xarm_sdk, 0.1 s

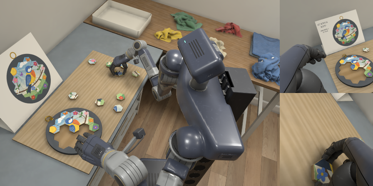R 320 -521 28, 0 1 -100, 99 10 0, 45, tips 15 16 124, 24 75 125, 6 76 125, -10 40 63, -21 39 57. L 377 216 385, -2 -50 -87, -89 41 -21, 96, tips 15 12 123, 21 -106 124, 4 -106 125, -13 -107 122, -28 -104 102. Base. Camera 345 646 1122, -11 -67 -73, -99 2 13
right.set_servo_cartesian([319.6, -521.2, 28.0, -179.8, -0.3, 96.0])
right.set_gripper_position(397)
right.move_thumb(15.3, 15.7, 124.2)
right.move_index(23.9, 75.4, 125.0)
right.move_middle(6.4, 75.5, 125.2)
right.move_ring(-9.7, 40.2, 63.1)
right.move_little(-21.1, 39.4, 56.8)
left.set_servo_cartesian([377.1, 215.7, 384.6, -166.1, -26.9, -121.1])
left.set_gripper_position(850)
left.move_thumb(15.1, 12.0, 123.1)
left.move_index(21.1, -105.7, 124.2)
left.move_middle(4.0, -106.2, 125.3)
left.move_ring(-12.5, -106.9, 121.5)
left.move_little(-28.1, -104.4, 102.2)
base.move(0.0, 0.0, 0.0)

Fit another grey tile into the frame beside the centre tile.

right.set_servo_cartesian([320.4, -521.3, 39.5, -179.9, -0.3, 96.0])
right.set_gripper_position(261)
right.move_thumb(16.0, 23.0, 123.5)
right.move_index(23.8, 72.0, 124.5)
right.move_middle(6.4, 72.0, 124.5)
right.move_ring(-9.7, 40.2, 60.1)
right.move_little(-21.1, 39.4, 54.8)
left.set_servo_cartesian([376.9, 215.7, 384.7, -166.2, -26.9, -121.0])
base.move(-0.1, 0.0, 0.0)
